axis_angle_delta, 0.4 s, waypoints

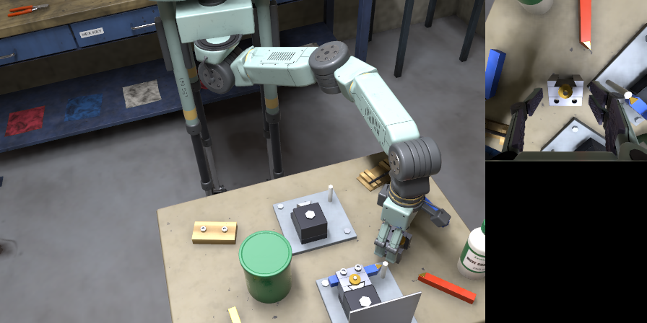R 802 322 44, 0 0 -100, 73 -68 0, 80. Base. Camera 1336 40 903, -69 -2 -72, 9 99 -11

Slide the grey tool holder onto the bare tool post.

position: 0.0 0.0 -1.5; rotation: -0.38 -0.93 -0.01 0.1
base: 0.0 0.0 0.0
